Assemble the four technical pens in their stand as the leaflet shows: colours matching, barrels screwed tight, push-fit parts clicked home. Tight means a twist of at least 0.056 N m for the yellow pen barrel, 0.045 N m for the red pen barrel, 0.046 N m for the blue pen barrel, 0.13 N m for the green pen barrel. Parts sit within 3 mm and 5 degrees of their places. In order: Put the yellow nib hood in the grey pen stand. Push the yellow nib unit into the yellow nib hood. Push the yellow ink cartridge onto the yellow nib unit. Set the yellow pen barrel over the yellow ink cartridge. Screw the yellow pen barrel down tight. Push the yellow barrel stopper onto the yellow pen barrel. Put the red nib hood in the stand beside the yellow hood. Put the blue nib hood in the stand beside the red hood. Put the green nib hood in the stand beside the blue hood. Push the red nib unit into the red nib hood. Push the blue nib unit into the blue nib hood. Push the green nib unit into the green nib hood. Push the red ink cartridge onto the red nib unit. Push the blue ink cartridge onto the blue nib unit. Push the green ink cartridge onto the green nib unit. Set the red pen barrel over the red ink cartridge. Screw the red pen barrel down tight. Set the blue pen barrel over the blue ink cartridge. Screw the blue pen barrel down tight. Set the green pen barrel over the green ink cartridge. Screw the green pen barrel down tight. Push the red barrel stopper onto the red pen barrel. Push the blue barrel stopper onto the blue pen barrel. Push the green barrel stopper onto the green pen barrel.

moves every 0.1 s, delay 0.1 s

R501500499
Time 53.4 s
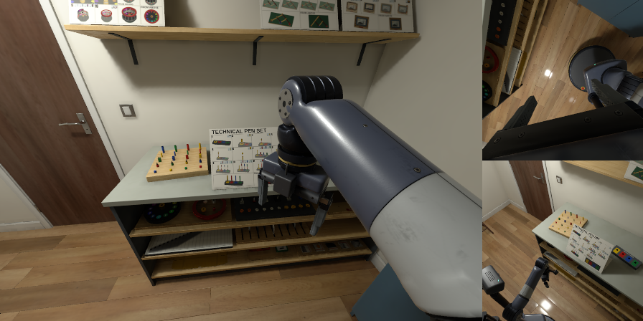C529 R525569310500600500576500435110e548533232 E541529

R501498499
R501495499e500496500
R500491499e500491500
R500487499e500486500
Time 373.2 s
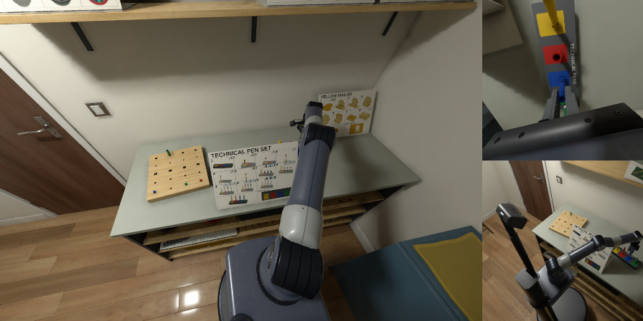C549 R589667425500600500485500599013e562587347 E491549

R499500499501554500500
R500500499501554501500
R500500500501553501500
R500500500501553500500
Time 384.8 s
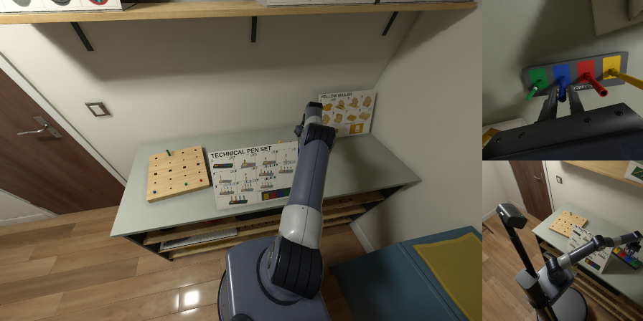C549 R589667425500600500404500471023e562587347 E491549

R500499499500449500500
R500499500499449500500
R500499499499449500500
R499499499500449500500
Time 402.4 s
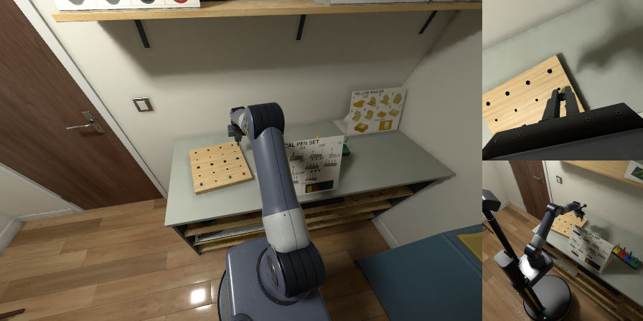C549 R498662428496595531599500512013e517564338 E491549

R544495497500501500500
R532496497
R520497498
R509498499
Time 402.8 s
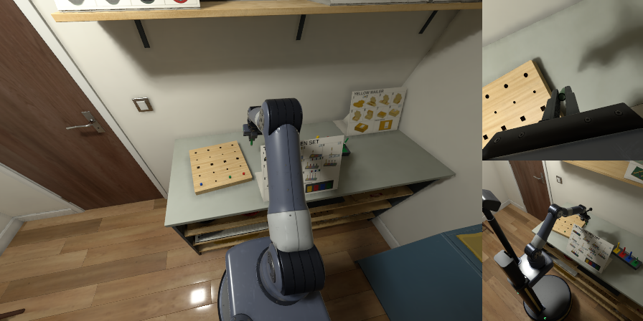C549 R516660427497595531599500511013e527560337 E491549

hold
hold
hold
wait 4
B500497500
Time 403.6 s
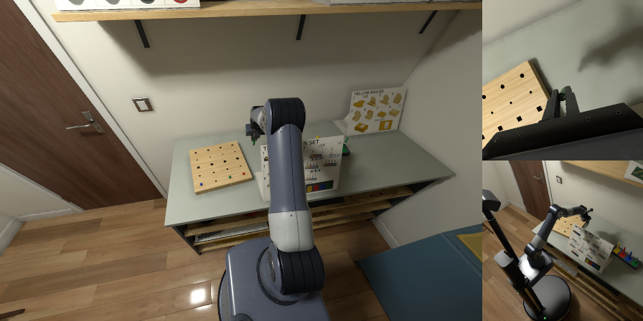C549 R519660427497595531599500510013e528560337 E491549

B500489500
B500478500
B501467500
B501456500
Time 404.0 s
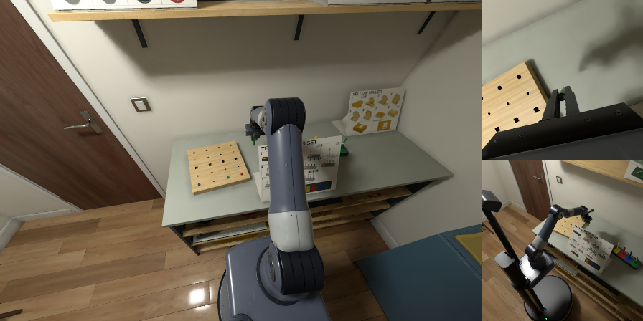C549 R519660427497595531599500510013e529560337 E491549

B501448500
B501442500
R500499499 B501438500
B501436500
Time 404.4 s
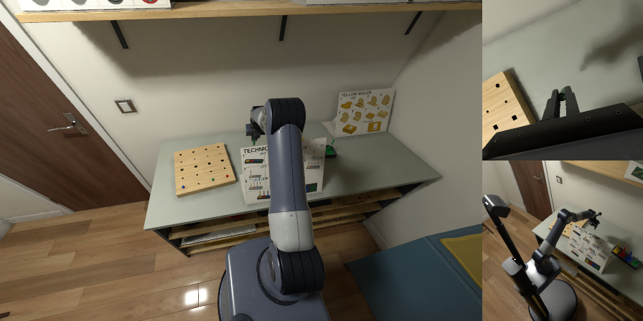C549 R519660427497595531599500510013e528560337 E491549

B501437500
B501440500
B501444500
B501451499
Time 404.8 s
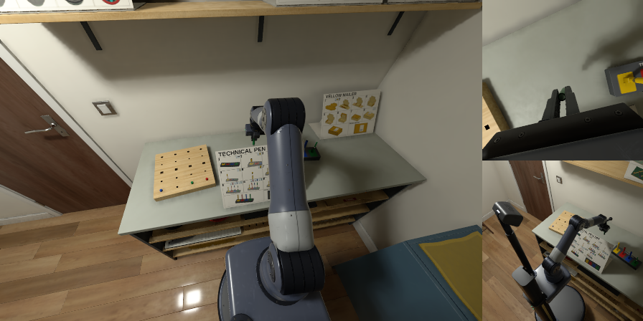C549 R518660427497595531599500510013e527560337 E491549

B501459499
B500469500
B500481500
B500492500
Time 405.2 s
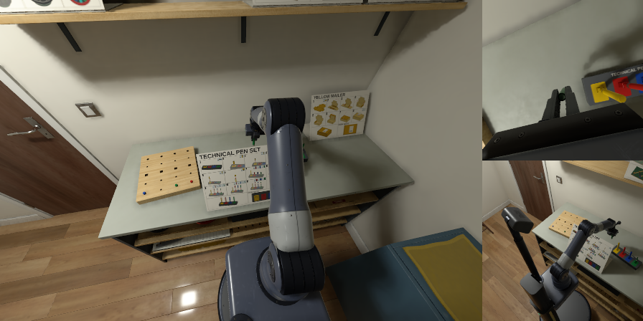C549 R518660427497595531599500511013e527560336 E491549

hold
hold
hold
hold
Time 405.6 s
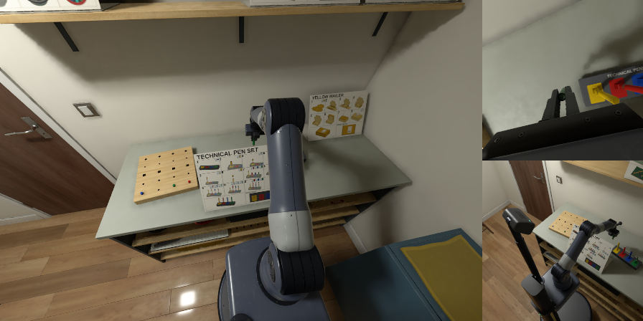C549 R519660427497595531599500510013e528560337 E491549

R502488499
R504477499
R511471498
R519471498
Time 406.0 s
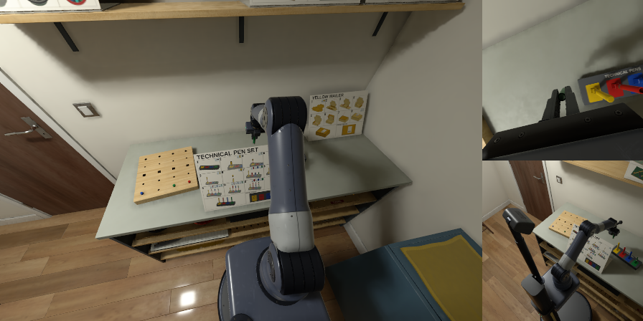C549 R519655427497595531599500511013e528558335 E491549

R530476498
R539482497500501500500
R548489497
R552495496500501500500
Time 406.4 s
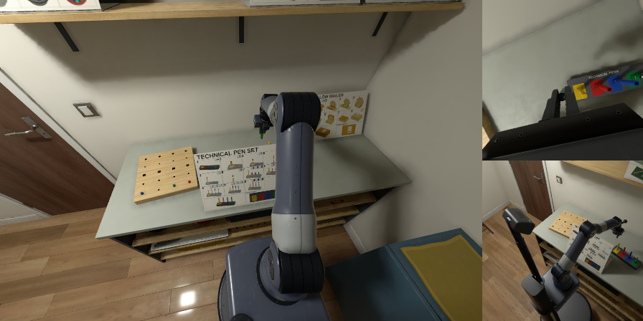C549 R532645427497595531599500510013e534553331 E491549

R555499496
R555499496500501500500
R555499496
R554500496500501499500
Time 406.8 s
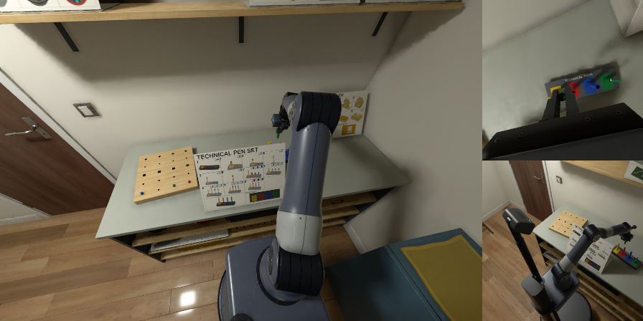C549 R555644426497595531600500509013e545553331 E491549

R553501497
R551502497500501500500
R546508496
R538513497500501500500
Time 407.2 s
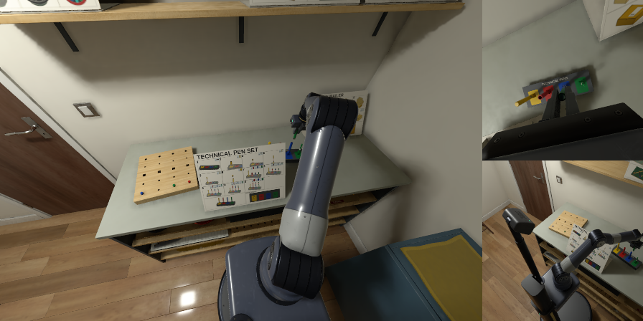C549 R579644425497595531600500508013e556557332 E491549

R523515498
R510513499
R503507499
hold
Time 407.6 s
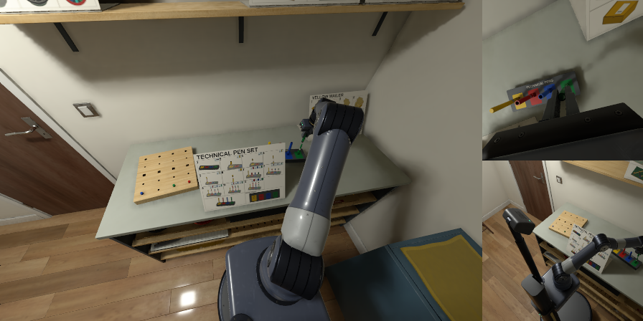C549 R590651425497595531600501507013e562562333 E491549

hold
hold
hold
hold
R499499499
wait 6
R500502499
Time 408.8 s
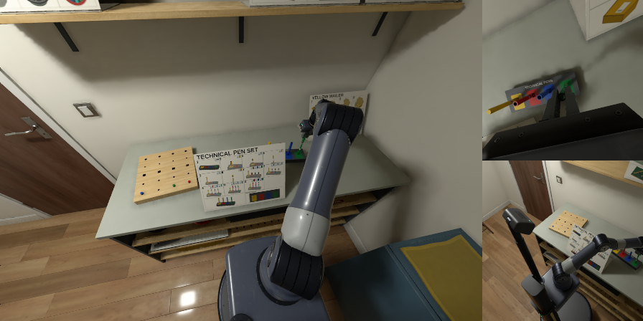C549 R590651425498595531600500507013e562562334 E491549

R500505499
R500507498
R500508498
R500512499
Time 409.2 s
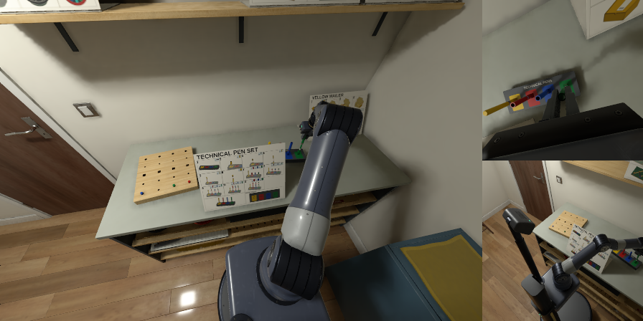C549 R590654424498595531600500507013e562563334 E491549

R500516499
R500518499
R500518499
R500515499
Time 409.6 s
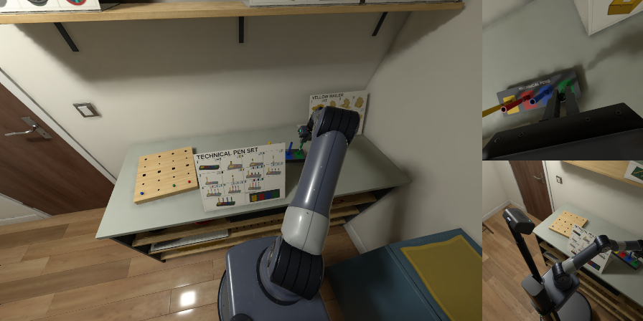C549 R590661424498595531600500507013e563566336 E491549

R500511499
R500506499
R500503499
R500501499
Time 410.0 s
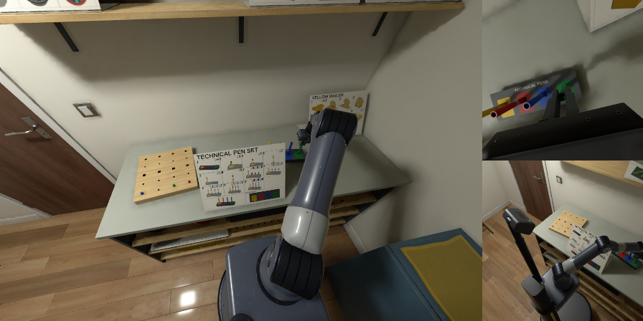C549 R590666424498595531600500507013e564569337 E491549

R500500499
hold
hold
R499499499500500499510
hold
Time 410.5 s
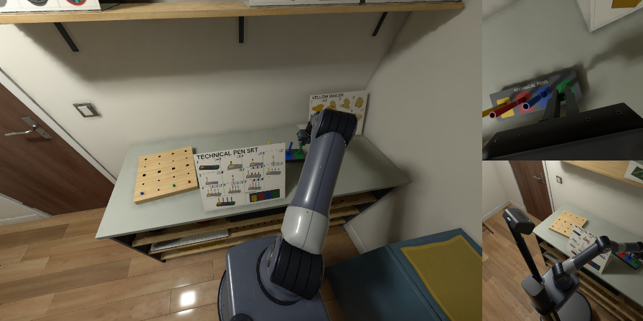C549 R590666424498595531600500507013e564569338 E491549

R500500499500500500500
hold
R500499498497497500500
R499498498491492499500
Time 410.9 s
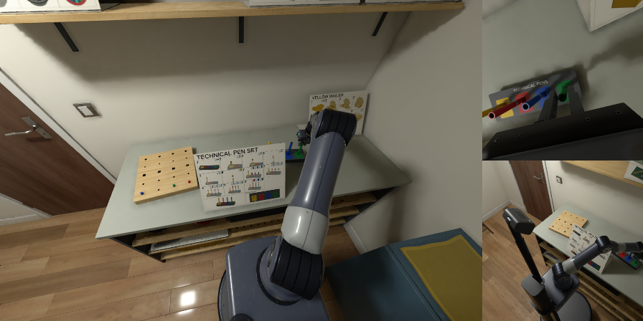C549 R590667424498595530600500507023e564569338 E491549

R499499499488488498500
R500500499487487497500
R500499498487487497500
R500498498487487497500
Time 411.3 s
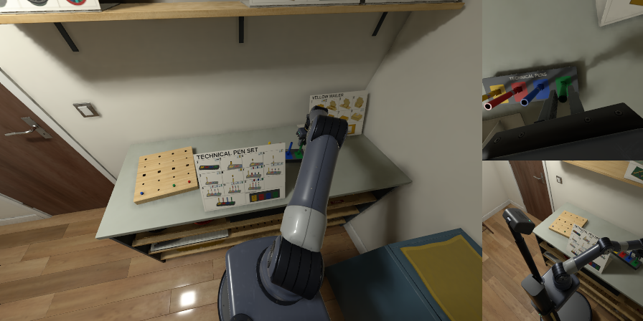C549 R590667424497599512597499525023e564576342 E491549

R501499498490490497500
R500499498495495498500
hold
hold
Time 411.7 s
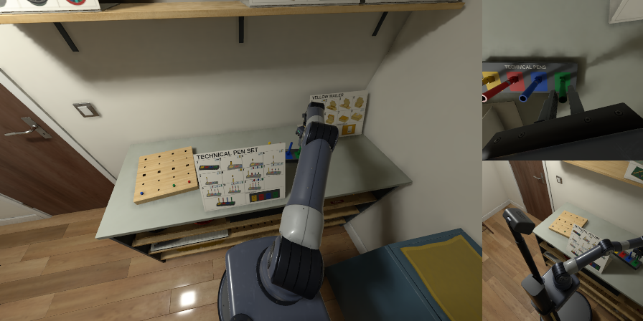C549 R590667423500600500593500537023e563585346 E491549

R500500500500500500477
hold
R500499499
hold
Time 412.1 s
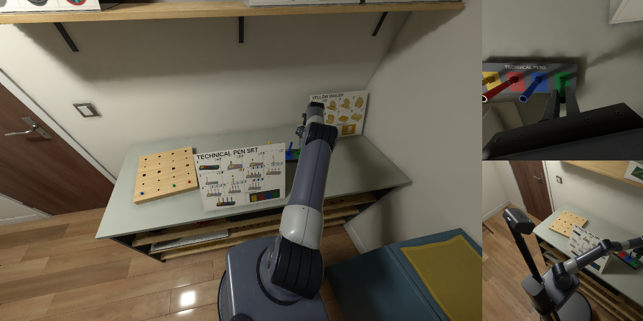C549 R590666424500600500593500537013e563586346 E491549

R500499499500504500500
R500500499500512500500
R500500499501524500500
R500500499501539500500
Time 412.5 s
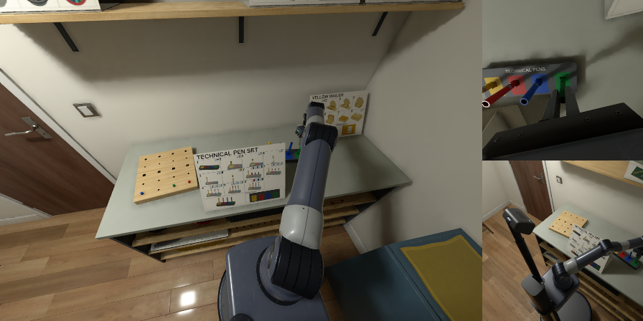C549 R590666424500600500597500524013e563586346 E491549

R500500499500548500500
R500500499500550500500
R500500499501551500500
R499500499501551500500
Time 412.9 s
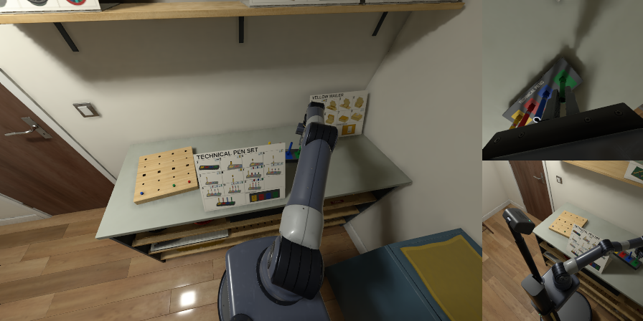C549 R590667424500600500589500454013e563586346 E491549

R499500499501551500500
R500499500501551500500
R500499500501551500500
R500499500501551500500
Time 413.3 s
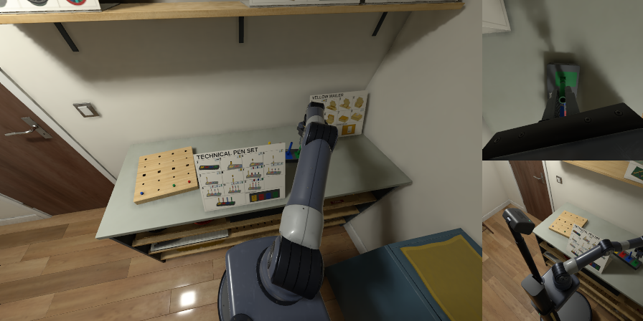C549 R590667424500600500531500405013e563586346 E491549

R499499500501551500500
R499499500501550500500
R500499500502550500500
R500499500502551500500
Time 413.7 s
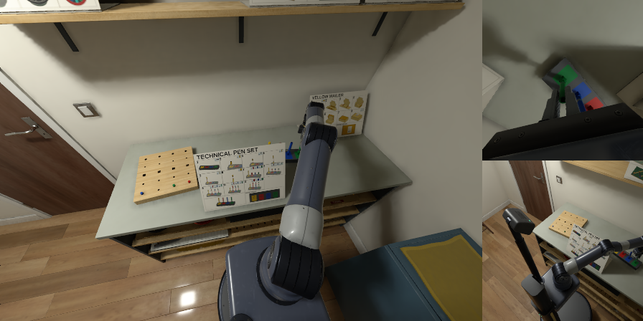C549 R590667424500600499456499410013e563586347 E491549

R500499500502552500500
R500499500501551500500
R500499500501551500500
R500499500502552500500
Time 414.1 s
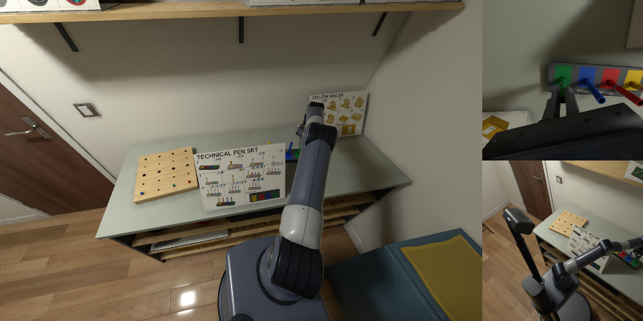C549 R590667423500600499405500467013e563586346 E491549

R500499500502539500500
R500499500501518500500
hold
hold
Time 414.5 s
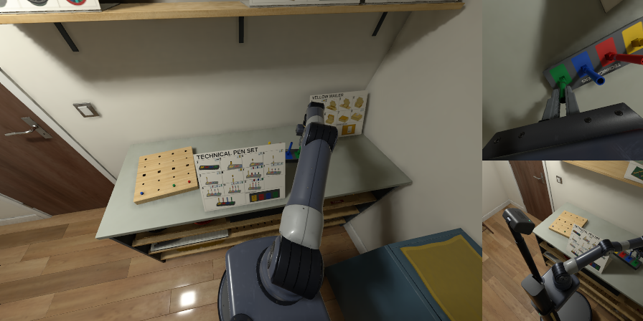C549 R590667423500600499401500512013e563586346 E491549

R500499500501500499510
hold
R500499500501500500500
hold
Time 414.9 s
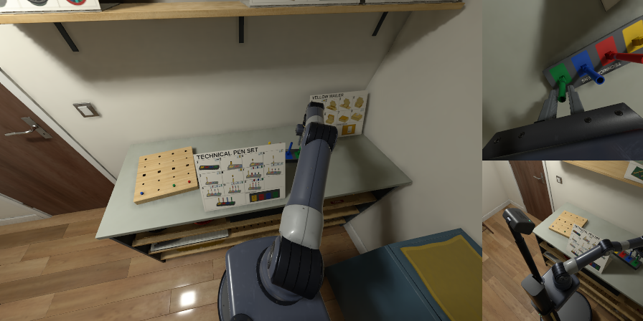C549 R590667424500600500401500513023e563586346 E491549

R500499499500496500500
R500499499500478500500
R500500499500459500500
R500499498500451500500
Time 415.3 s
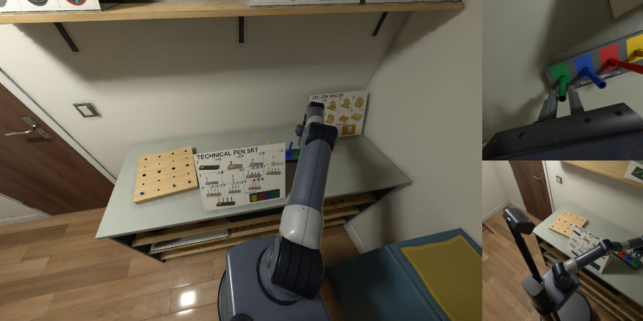C549 R590667424500600500400500490023e563586346 E491549

R500499499500449500500
R500499499500449500500
R499499499499449500500
R499499499499449500500
